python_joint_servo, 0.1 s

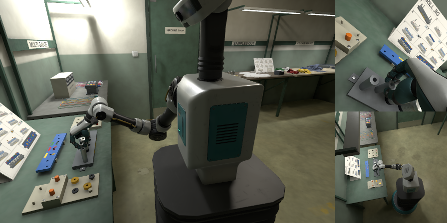R joints 15 35 116 33 -85 7, 490 -351 87, 4 -4 -100, 99 13 3, 10, tips 15 33 125, 24 58 125, 6 58 125, -10 42 56, -22 41 51. Torso joints 345. Base. Camera 198 424 555, -16 -91 -38, -98 18 0
arm.servo_j([0.253, 0.604, 2.031, 0.577, -1.486, 0.120])
arm.gripper.move(0.010)
arm.move_thumb(0.015, 0.033, 0.125)
arm.move_index(0.024, 0.058, 0.125)
arm.move_middle(0.006, 0.058, 0.125)
arm.move_ring(-0.010, 0.042, 0.056)
arm.move_little(-0.022, 0.041, 0.051)
torso.move(0.345)
base.move(0.000, 0.000, 0.000)

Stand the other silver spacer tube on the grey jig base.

arm.servo_j([0.253, 0.602, 2.030, 0.576, -1.486, 0.120])
arm.gripper.move(0.000)
arm.move_thumb(0.016, 0.037, 0.124)
arm.move_index(0.024, 0.055, 0.125)
arm.move_middle(0.006, 0.055, 0.124)
arm.move_ring(-0.010, 0.043, 0.056)
arm.move_little(-0.021, 0.041, 0.051)
